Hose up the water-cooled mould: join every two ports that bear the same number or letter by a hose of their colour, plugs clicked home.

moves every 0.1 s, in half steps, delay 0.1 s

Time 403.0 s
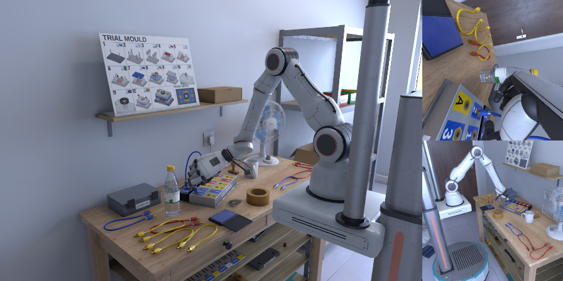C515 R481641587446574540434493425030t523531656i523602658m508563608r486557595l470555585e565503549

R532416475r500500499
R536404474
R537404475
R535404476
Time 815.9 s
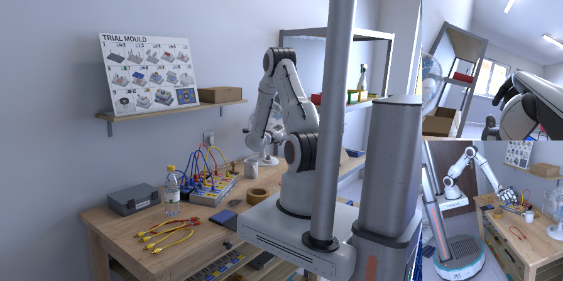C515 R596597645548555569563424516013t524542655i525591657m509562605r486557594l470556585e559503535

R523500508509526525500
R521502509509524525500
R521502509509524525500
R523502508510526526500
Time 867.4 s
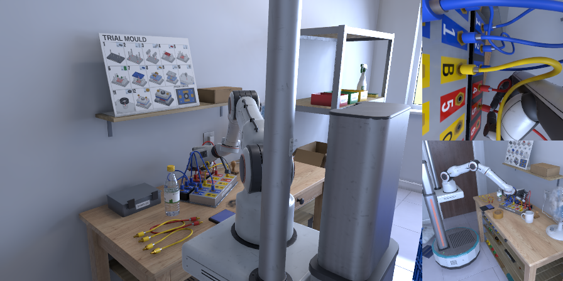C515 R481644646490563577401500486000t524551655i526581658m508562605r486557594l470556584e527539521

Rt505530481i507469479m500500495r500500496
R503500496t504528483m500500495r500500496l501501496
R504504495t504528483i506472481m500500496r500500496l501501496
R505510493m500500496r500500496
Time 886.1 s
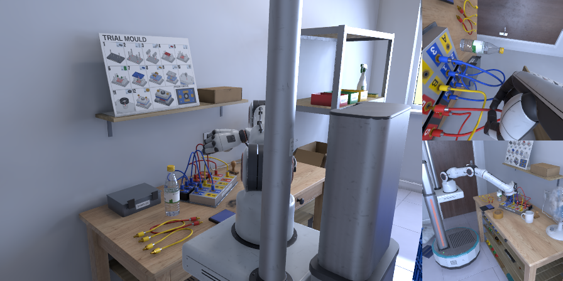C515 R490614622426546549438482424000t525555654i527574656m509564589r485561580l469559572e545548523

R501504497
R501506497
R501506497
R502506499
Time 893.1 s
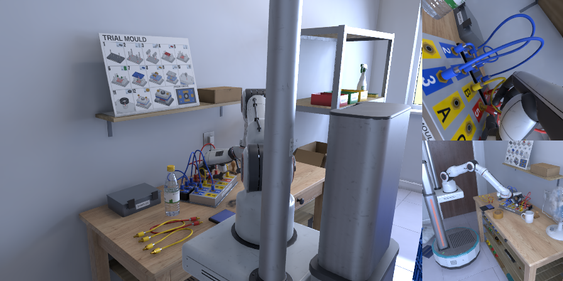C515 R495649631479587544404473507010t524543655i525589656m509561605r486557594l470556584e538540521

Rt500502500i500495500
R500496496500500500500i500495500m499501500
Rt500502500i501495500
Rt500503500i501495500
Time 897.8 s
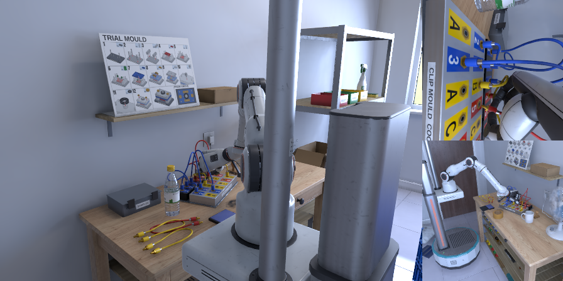C515 R493645631486566574402499482000t524550654i526580657m509563590r486560580l469559573e534528517

R502512495l500500499
R503512494
R504508491m500500499r499500499
R505504488
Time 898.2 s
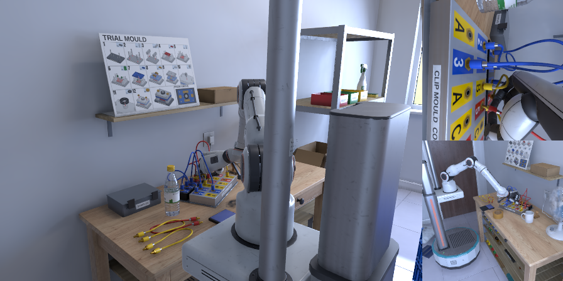C515 R493647630486566574402499482000t523551654i526580657m509564590r486561580l469559572e534529517

R506506485
R506508483
R507508480
R507510480
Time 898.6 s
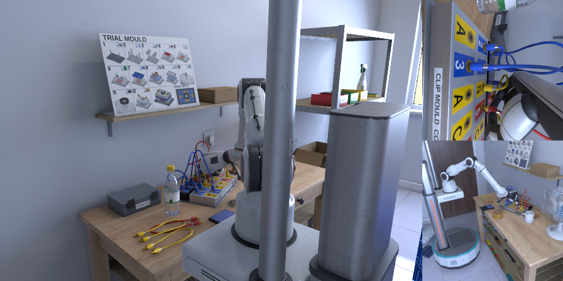C515 R493647629486566574402499482000t523551654i526580657m509564589r485561580l469559572e534528517

R506510483
hold
R506508490
hold
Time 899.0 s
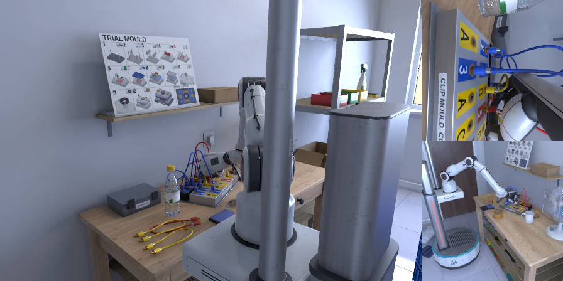C515 R493648627485566574402499482000t522551654i526580657m509564589r485561580l469559572e535528516

hold
hold
hold
hold
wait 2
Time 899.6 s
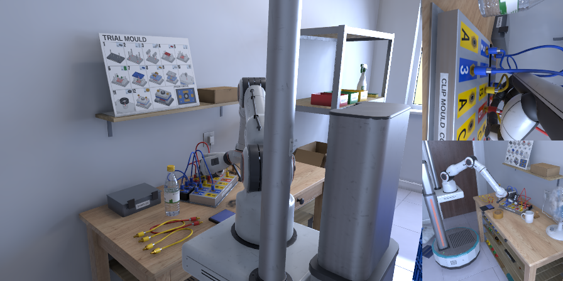C515 R493648627485566574402499482000t522551654i526580657m509564589r485561579l469559572e535528516

hold
hold
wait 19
R504502495501500502500
R504504495500500504500
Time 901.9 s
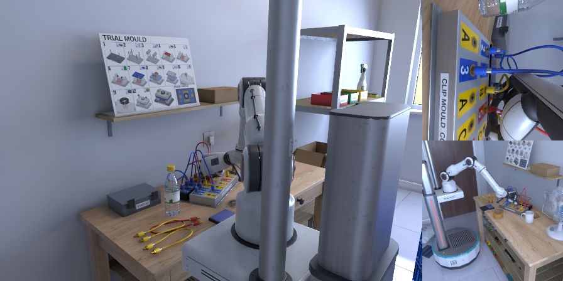C515 R494648627485566574402498482000t522551654i526580657m509564589r485561579l469559572e535528516

R506510494
R506516494
R508520493
R509522491
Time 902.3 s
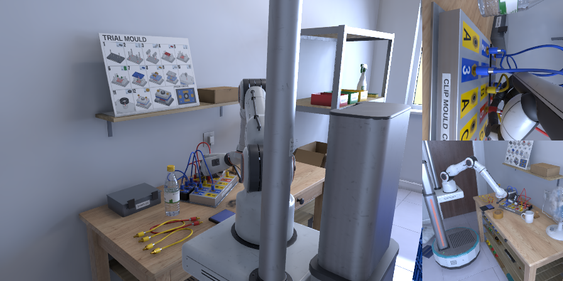C515 R494649627484566574402496482000t521552653i526580657m509564589r485561579l469559572e535529517

R510524492
R510526492
R511526491
hold
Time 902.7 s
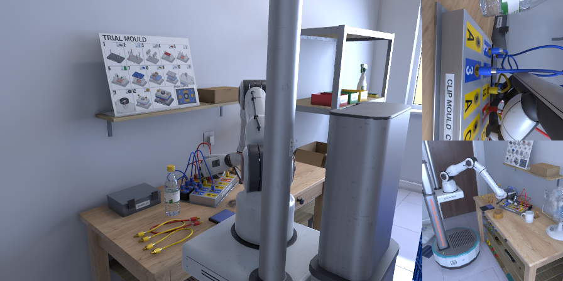C515 R494649627484565574402496482000t520552653i526581657m509564589r485561579l469559572e536530517

hold
R508518493
R504512495
R504504495
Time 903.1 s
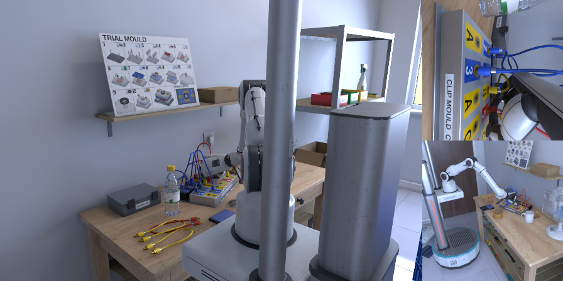C515 R494649627484566574402496482000t521552653i526581657m509564589r485561579l469559572e536530517

R503498496
R503496496
R504494495
hold
hold
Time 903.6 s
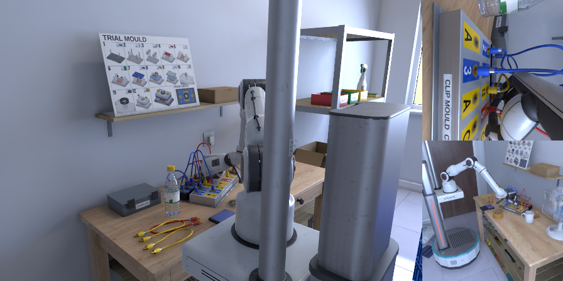C515 R494649627484566574402496482000t522551654i526580657m509564589r485561579l469559572e535529517

R504494495t506526485i506472481m500500501r500500501l500500501
Rt505511494i503488491m500498507r501497504l501498505
Rt503494500i499508498m500501510r500499507l502497510
Rt502486502i498515499m500499513r500498508l501498506
Rt501484503i498515500m500497507r500499507l500499503
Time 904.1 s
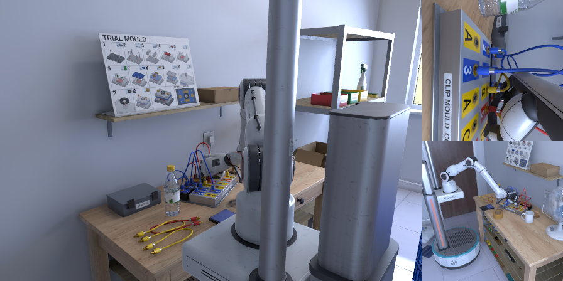C515 R494649627484566574402496482004t524549653i526585656m509563597r486559585l470556579e536529517

Rt500491501i498512500m500498506r500499505l500500502
Rt500498499i499507500m500500503r500500506
Rt500501499r500500507l501500502
Rr500500507l501500502
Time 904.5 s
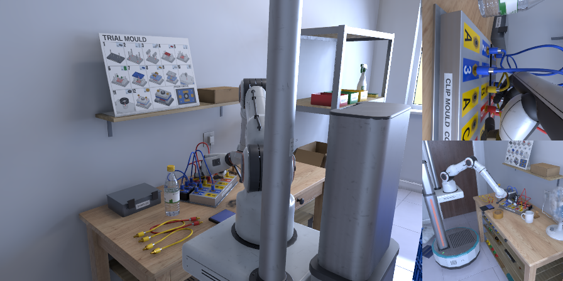C515 R495648627484566574402496482022t524537655i524599656m509561605r486557593l469556582e536529517

Rt500501500i500500501
Ri500499501l500500502
Ri500498501r500500501
R497494495
R500488491i500499500r499500500
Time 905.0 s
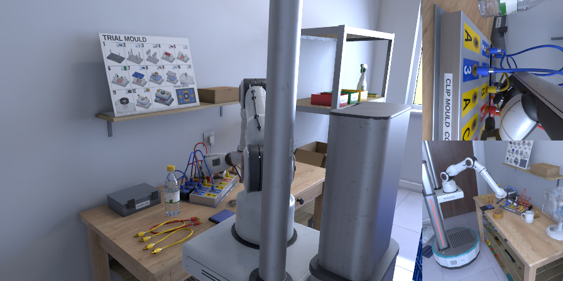C515 R495648626484566574402496482020t524538655i524597657m509562605r486557598l469556585e536529517

R501478486i500499500r499500499
R505470484r500500498
R508458482r500500497
R513446479i500499500
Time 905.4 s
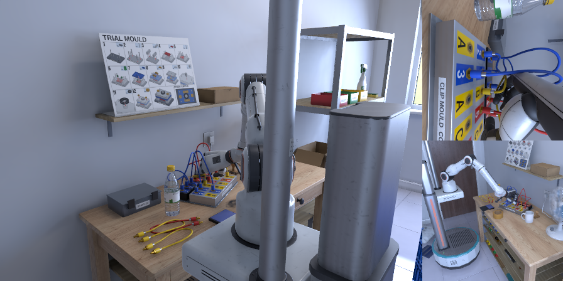C515 R495644624484566574402497482020t524538655i524596657m509562606r486557597l469556585e536525515

R519430476i500499499r500500498
R525414475
R528404476
R529400477
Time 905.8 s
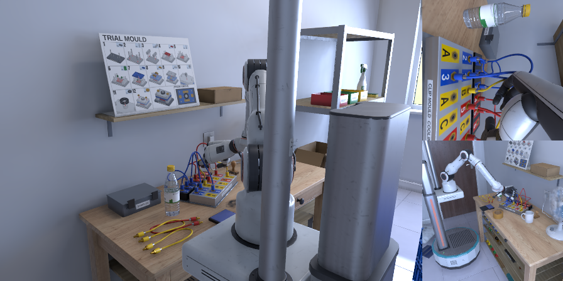C515 R500628619484565574402497482019t524538655i524595656m509562606r486557595l469556585e538513507

R531402481
R534402483
R532406484
R530412488
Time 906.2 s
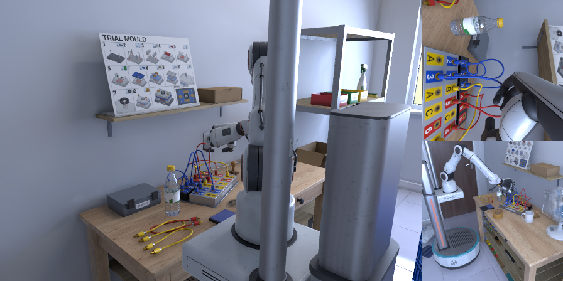C515 R507607615484565574402497482019t524538655i524595656m509562606r486557595l469556585e540501496

R520436491
R510468497
hold
R500500500
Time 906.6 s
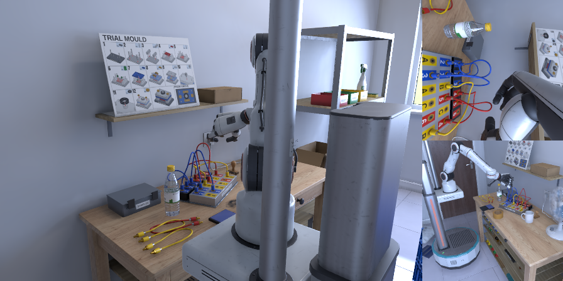C515 R510596614484566574402497482019t524538655i524595656m509562606r486557594l469556585e541495489

hold
B498503500
B492514500
B484528500
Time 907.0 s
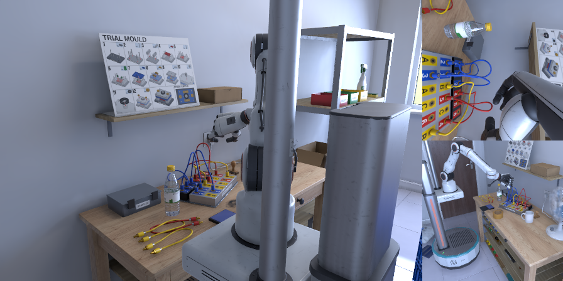C515 R510597613484566573402497482019t524538655i524595656m509562606r486557594l469556585e541495489

B478539500
B475542500
B477539501
B483530501
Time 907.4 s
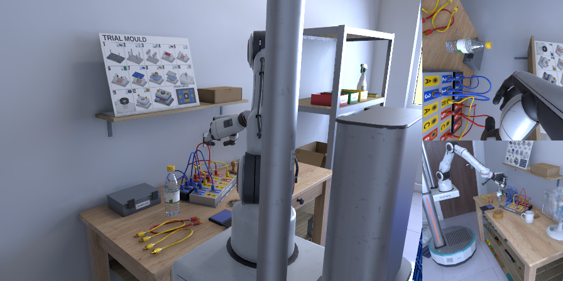C515 R506596594484566574402497482019t524538655i524595656m509562606r486557594l469556585e538495472

B491515500
hold
hold
hold
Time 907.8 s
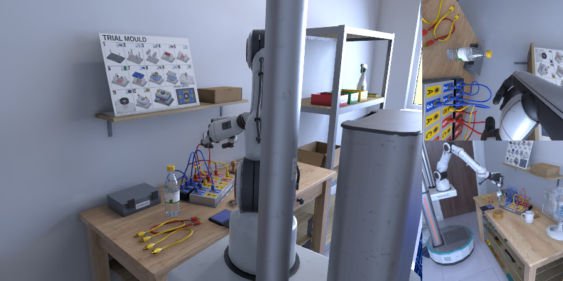C515 R505596587484565574402497482019t524538655i524595656m509562606r486557594l469556585e536495462

hold
hold
hold
R498498492498500501500
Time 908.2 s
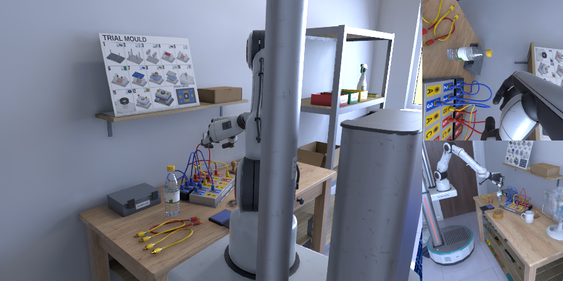C515 R505596587484566574402497482019t524538655i524595656m509562606r486557594l469556585e536495463

R484498468487506505500t500501500i500499501
R472496440474510507500t500507498i501493498m500500498r500500498l501500498
R463496424469512510500t500502500i500498500m499500500r500500499l501500500
R462496423467512511500t500503499i500496499l501500500
